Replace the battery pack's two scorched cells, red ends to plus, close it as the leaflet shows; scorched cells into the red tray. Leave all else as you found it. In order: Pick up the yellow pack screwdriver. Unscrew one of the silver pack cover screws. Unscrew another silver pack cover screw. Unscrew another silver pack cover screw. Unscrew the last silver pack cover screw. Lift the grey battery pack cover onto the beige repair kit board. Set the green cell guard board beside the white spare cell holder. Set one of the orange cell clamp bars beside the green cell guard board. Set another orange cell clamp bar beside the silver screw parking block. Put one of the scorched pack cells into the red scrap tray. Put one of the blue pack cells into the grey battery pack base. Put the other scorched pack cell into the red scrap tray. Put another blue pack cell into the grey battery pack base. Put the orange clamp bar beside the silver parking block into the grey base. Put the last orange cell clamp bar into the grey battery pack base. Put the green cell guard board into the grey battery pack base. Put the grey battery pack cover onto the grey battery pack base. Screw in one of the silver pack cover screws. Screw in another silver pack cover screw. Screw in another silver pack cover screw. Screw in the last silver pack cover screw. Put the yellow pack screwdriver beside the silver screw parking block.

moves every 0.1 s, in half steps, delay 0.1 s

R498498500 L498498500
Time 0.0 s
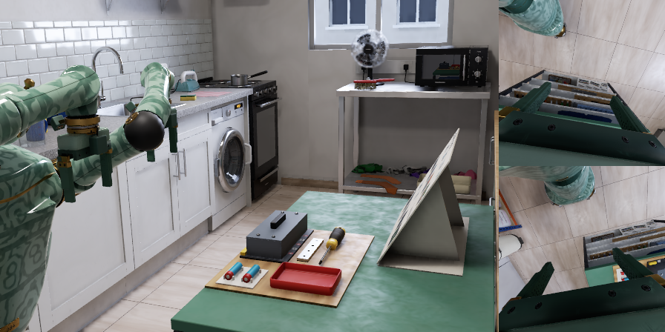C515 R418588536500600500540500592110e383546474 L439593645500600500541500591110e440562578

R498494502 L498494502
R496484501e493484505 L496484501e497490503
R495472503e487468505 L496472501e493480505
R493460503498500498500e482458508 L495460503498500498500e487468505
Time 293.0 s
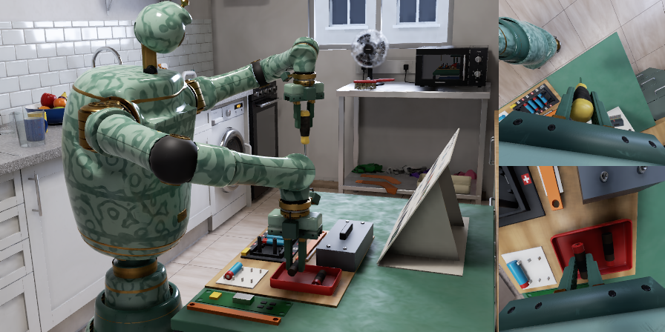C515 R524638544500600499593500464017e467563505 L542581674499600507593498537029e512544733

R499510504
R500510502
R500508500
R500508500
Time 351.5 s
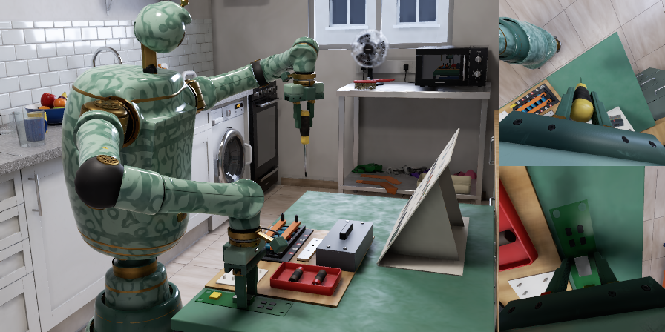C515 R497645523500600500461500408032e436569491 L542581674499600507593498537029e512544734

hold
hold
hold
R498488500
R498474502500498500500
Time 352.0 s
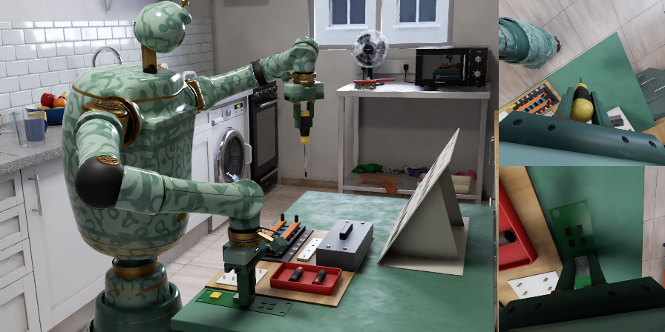C515 R497645523500600500461500408023e436569491 L542581673499600507593498537029e512544734

R500454502500490500500
R502440509500478500500
R511442543500462500500
R520454580498448502500
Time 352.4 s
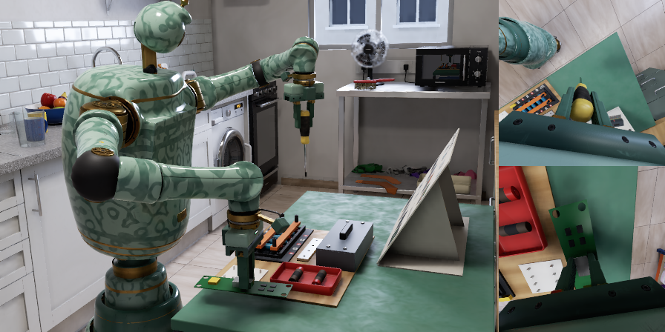C515 R498635525500600500473500404023e435566490 L542581673499600507593498537029e512544734

R527470600498444502500
R530482609500444502500
R527486610500444502500
R529486611500442500500
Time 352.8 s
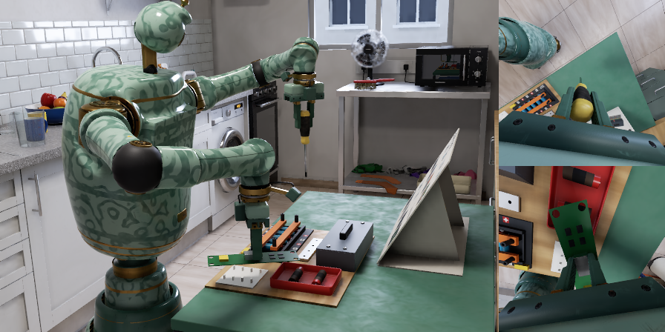C515 R504629547499600498515498401023e451564495 L542581673499600507593498537029e512544734

R529488613500442500500
R529488613500444502500
R529486613502444502500
R529486611502444500500
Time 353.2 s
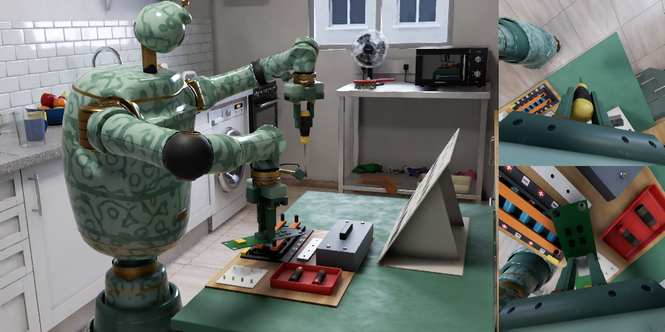C515 R510626572498600496556498417023e472562509 L542581673499600507593498537029e512544733

R527486610500444500500
R526488606500444502500
R523494591502452502500
R520504570502464500500
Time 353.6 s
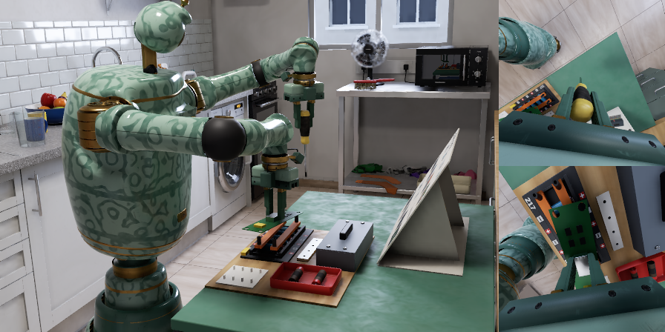C515 R517624595498600495585499448023e488559529 L542581674499600507593498537029e512544733

R512518541502476498500
R504528519502486498500
R501520506500494500500
hold
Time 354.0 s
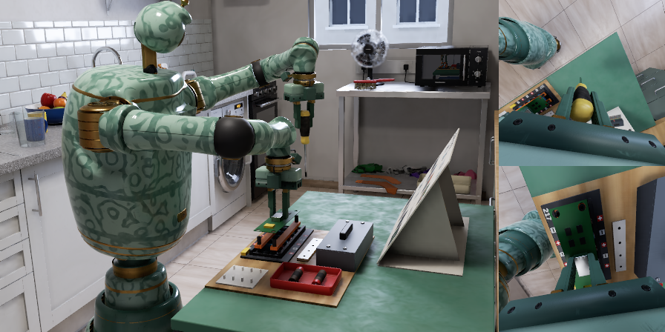C515 R519629603499600496593500463023e492560539 L542581673499600507593498537029e512544733

hold
hold
R500500498
hold
hold
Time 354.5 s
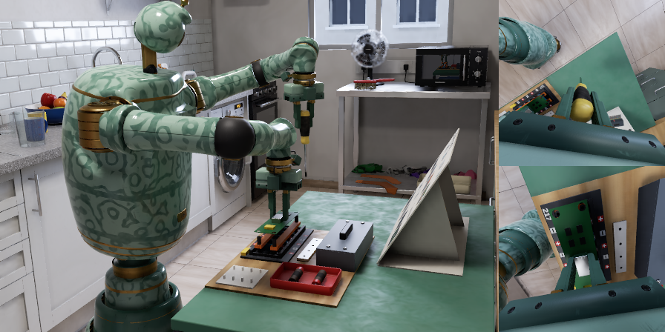C515 R519629603499600496593500463023e493561540 L542581674499600507593498537029e512544734

R498500498
R499502496
R500504498
hold
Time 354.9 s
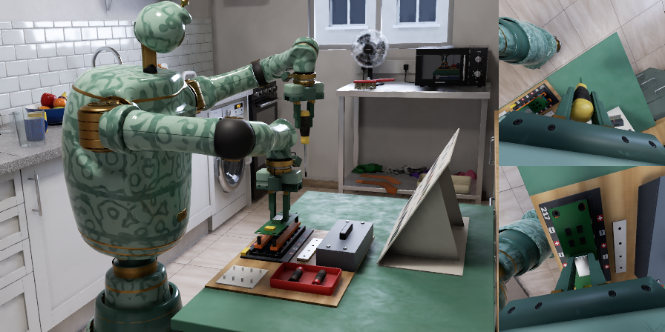C515 R519629603499600496593500463023e492561539 L542581674499600507593498537029e512544734

R498500502
R498500502
hold
R500500500498500502500
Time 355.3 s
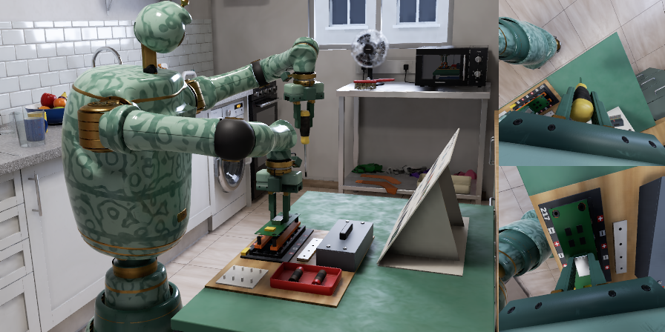C515 R519630603499600496593500463023e492561539 L542581674499600507593498537029e512544734

R500502500
R500502500500500500500
R498504500504500499500
R498504498505500497500
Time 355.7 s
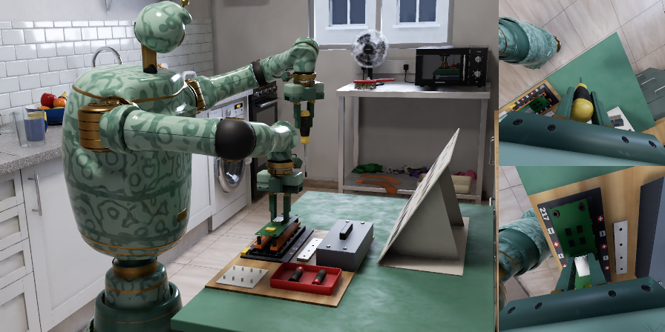C515 R519631603498600495593500463023e493561540 L542581674499600507593498537029e512544734

R498504498505500497500
R498502500504500499500
R498502502502502498500
hold
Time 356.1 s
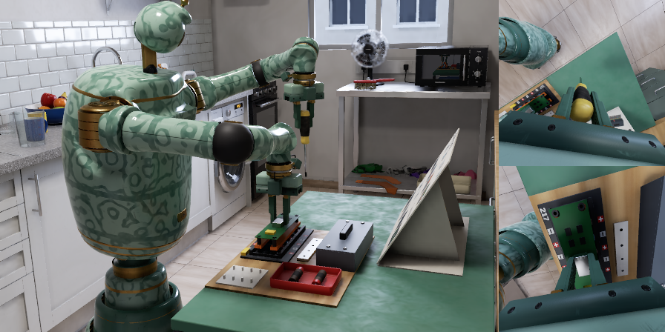C515 R519631603500600498593500463023e492563538 L542581674499600507593498537029e512544734

R498502500502500500500
R500500498502498500500
hold
hold
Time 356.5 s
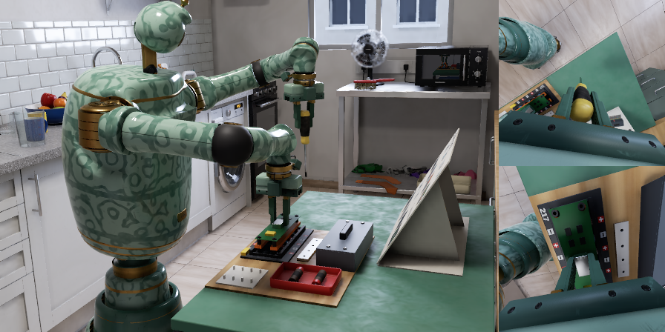C515 R519632603500600500593500463023e491564537 L542581674499600507593498537029e512544734

R498500500
R498504500
R498506500
R498508500500500498500
R498508500
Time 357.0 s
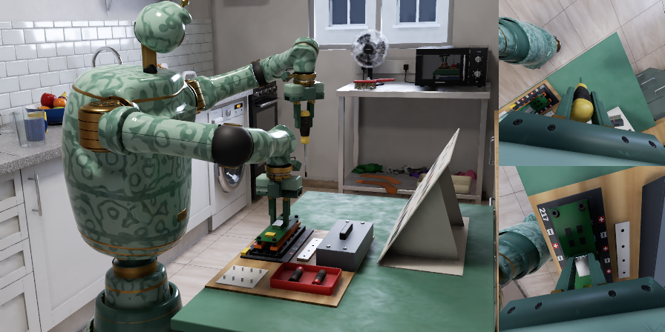C515 R519633603500600500593500463023e491564537 L542581674499600507593498537029e512544734

R498508500
R500508500500500500500
R500508500
R498506500
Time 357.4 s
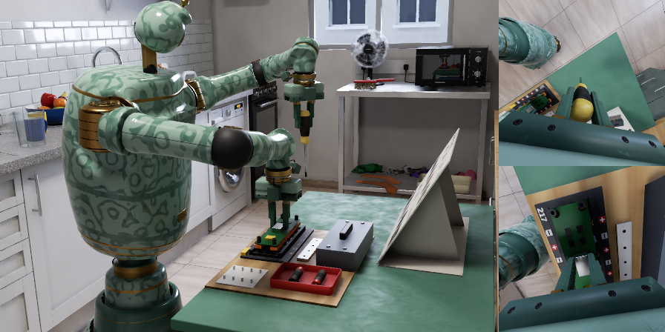C515 R519635603501600500593499463023e491566537 L542581674499600507593498537029e512544734

hold
hold
R498502500502500500521
hold
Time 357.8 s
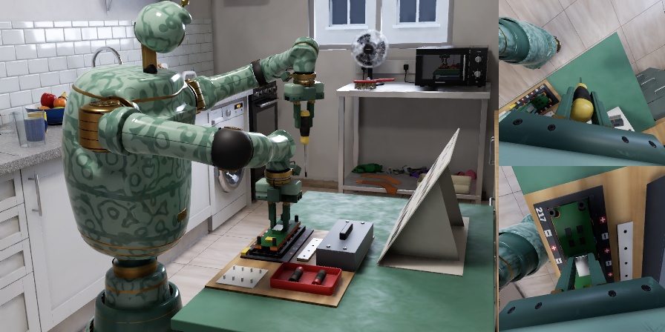C515 R519636603501600500593499463023e491566537 L542581674499600507593498537029e512544734

hold
R500498502
R500490502
R500478500
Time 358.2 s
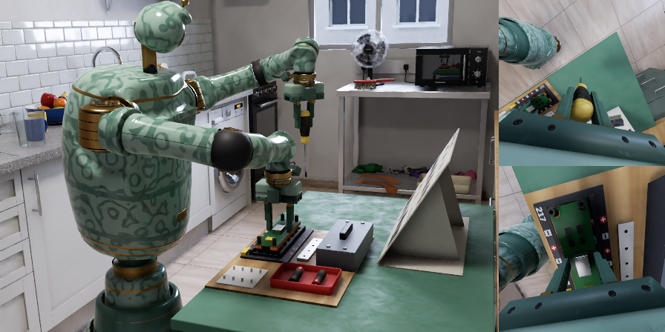C515 R519636603500600501593500463044e491567537 L542581674499600507593498537029e512544734

R505466497500500500492
R518456492
R543460479
R573474465500502500500
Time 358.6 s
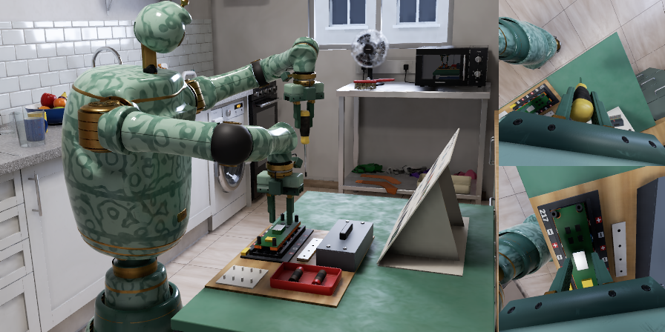C515 R521629602500600501593500463036e491562536 L542581674499600507593498537029e512544734

R591484458
R598486456
R598488456
R596488455498502500500
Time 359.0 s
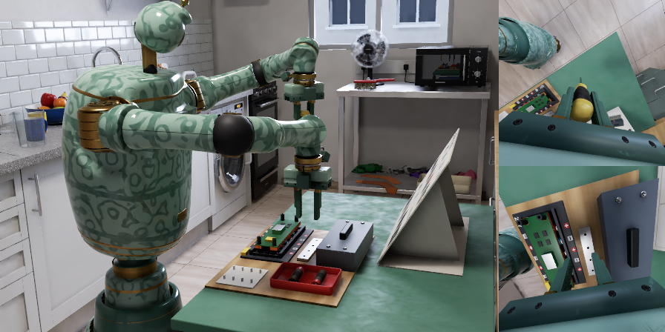C515 R539625593500600501592501462036e492558539 L542581673499600507593498537029e512544734

R585488459
R564490471
R539494482
R516498491
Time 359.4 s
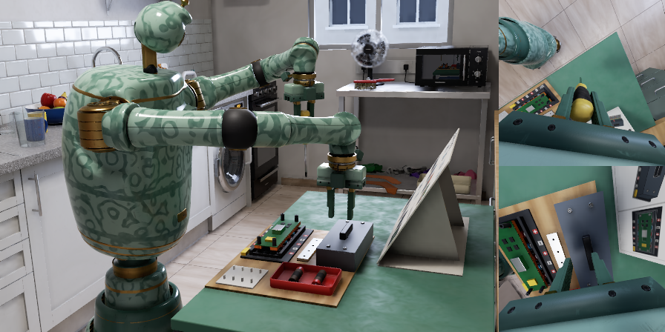C515 R557623585499600500592501461036e495558549 L542581674499600507593498537029e512544734

hold
hold
hold
R500516502
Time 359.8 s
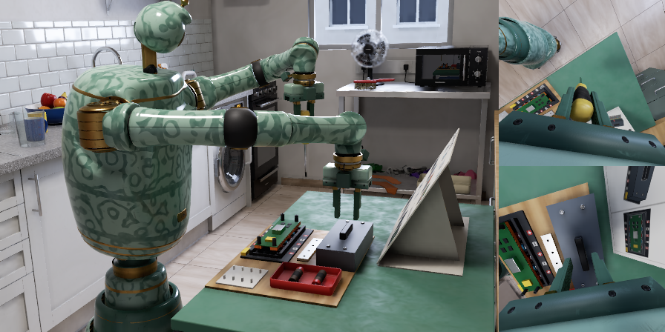C515 R560623584500600500592500461036e496558551 L542581673499600507593498537029e512544734

R500532502
R500534500
R498528500
R498524500
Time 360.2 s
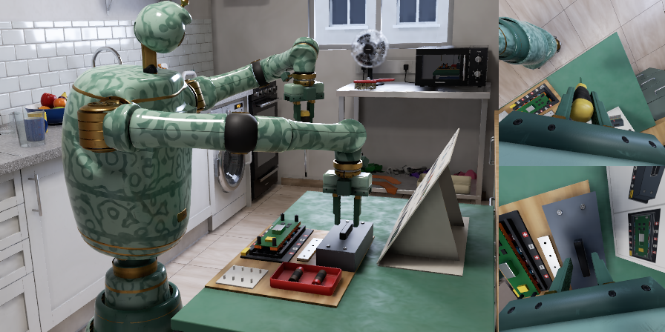C515 R560628584500600500592500461036e496561552 L542581674499600507593498537029e512544734

R498522500
R500514500
hold
hold
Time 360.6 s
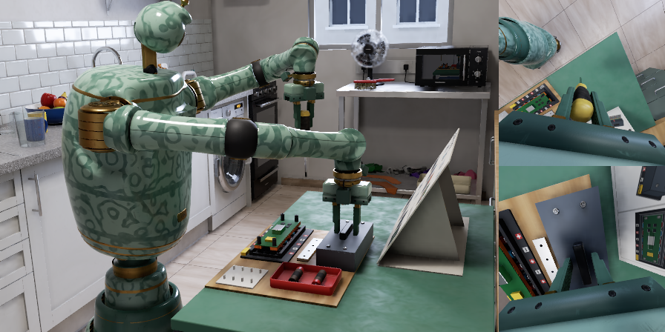C515 R560633584500600500592500461036e496564553 L542581674499600507593498537029e512544734

R498498500500500498464
R498498500
hold
hold
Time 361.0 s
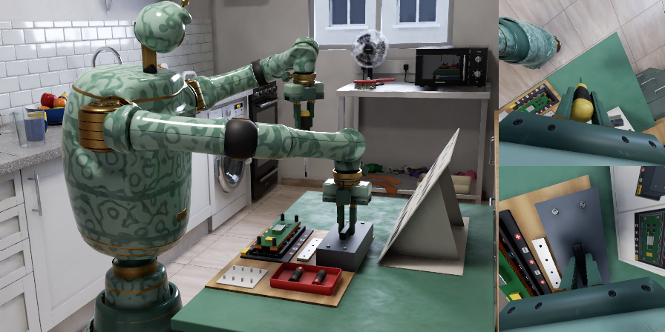C515 R560633584500600500592500461016e496564552 L542581674499600507593498537029e512544734

hold
hold
R498486500
R498472500
R496450501
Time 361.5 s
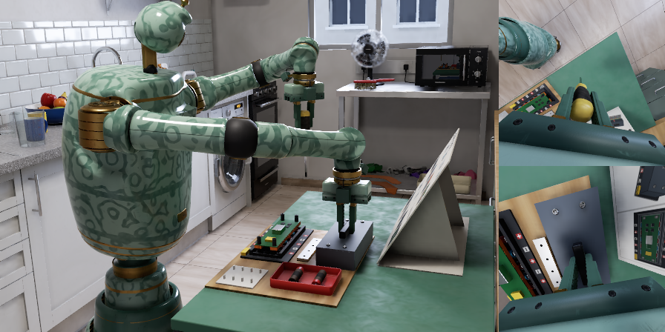C515 R560631584501600500592499461016e496563552 L542581674499600507593499537029e512544734

R484436507502500502500
R450440522
R412454536503498503500e484478439
R390468544e482488441
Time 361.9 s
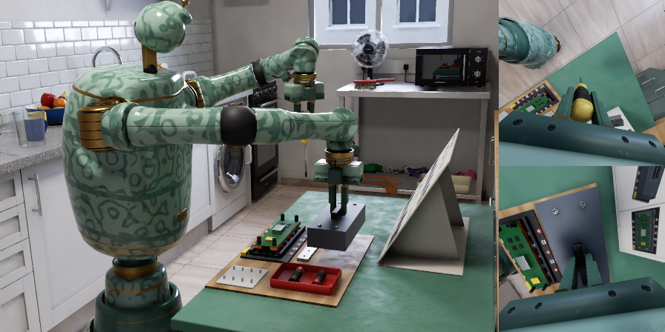C515 R552619587500600501592500461016e495556546 L542581674499600507593499537029e512544734

R386480547503498505500
R388484545503498505500
R397490543503498505500
R421514532
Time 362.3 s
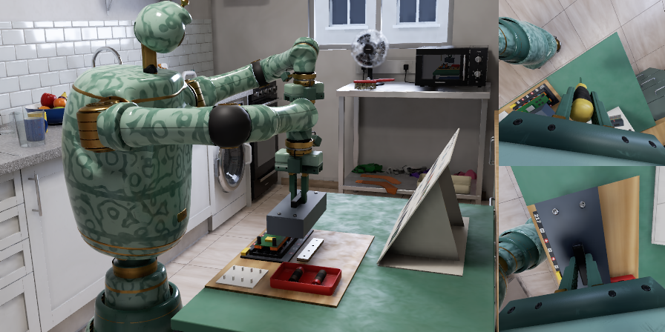C515 R528615597499600503593502463016e491553535 L542581674499600507593499537029e512544734

R451538520501498504500
R477550509
R493548503
R498528502
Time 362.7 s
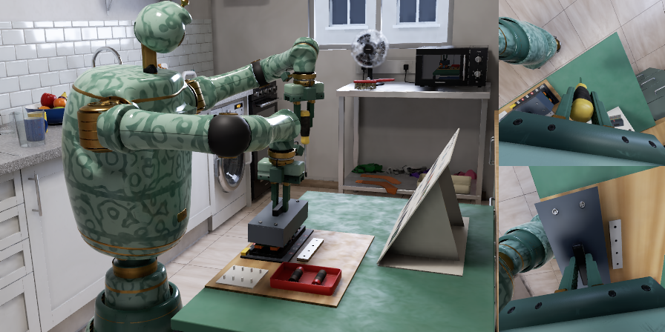C515 R519623601496600504593505464016e490558534 L542581674499600507593498537029e512544734

R498508502
R498500500
hold
hold
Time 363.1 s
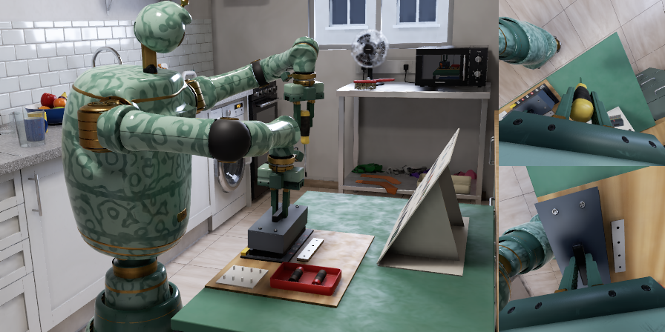C515 R519626601496600504593505464016e490561534 L542581674499600507593498537029e512544734

hold
R500498500
R500500500500502500500
R500502502
R500502502
R497502503
R494500507500500498500
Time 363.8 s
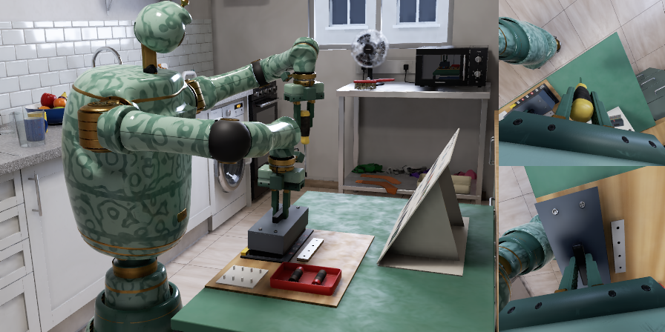C515 R520627601496600504593505463016e490561534 L542581674499600507593498537029e512544734

R494500507498500498500
R497502505497500497500
R497502503497500497500
R497502503499500496500
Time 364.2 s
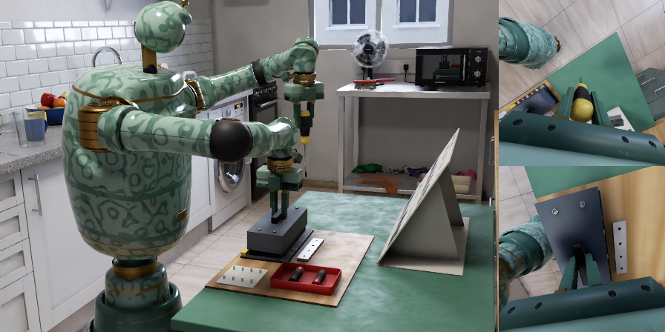C515 R519628602498600502593503463016e491561536 L542581673499600507593498537029e512544734

R497500503498500498500
R497502503498500498500
hold
hold
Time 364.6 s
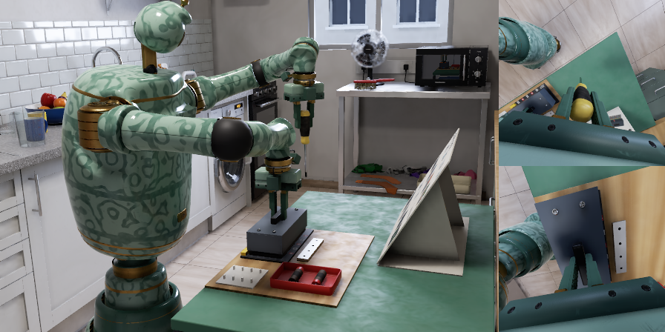C515 R519628603500600500593500463016e491561537 L542581673499600507593498537029e512544733

hold
hold
R500498500502500498500
hold
R498498498
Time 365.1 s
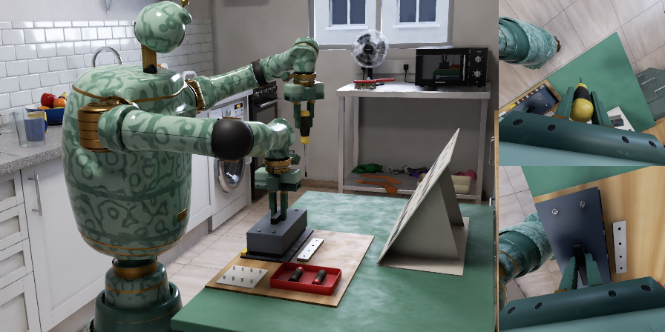C515 R519628603501600500593499463016e491561537 L542581674499600507593498537029e512544734

hold
hold
R500498498
R502500498
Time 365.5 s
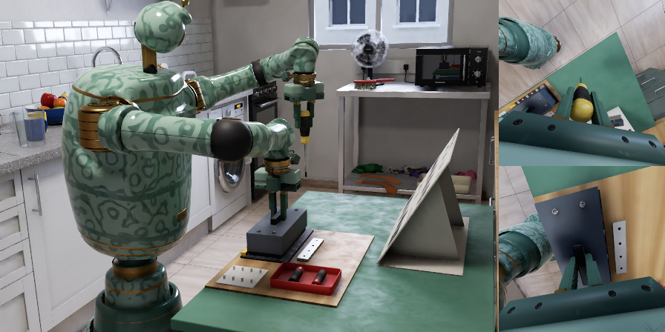C515 R519628602501600500593499463016e491561536 L542581674499600507593498537029e512544734

R502500500
R499498504
hold
R498498502
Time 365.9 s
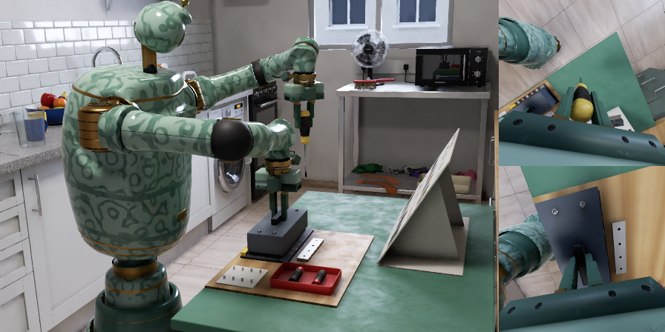C515 R519629602501600500593499463016e491561536 L542581673499600507593498537029e512544734

R496498501
R496498499
R498498498
R500498498
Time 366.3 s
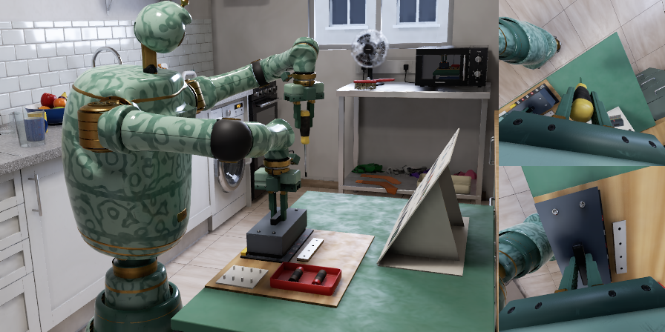C515 R519629602501600500593499463016e491561536 L542581674499600507593498537029e512544734

R502500498
R502500500
R500498502
R500498502
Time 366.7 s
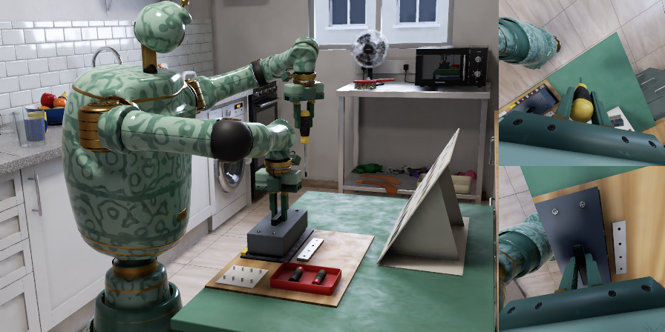C515 R519629602501600500593500463016e491561536 L542581674499600507593498537029e512544734

R498498502
hold
R496498501
R496498499
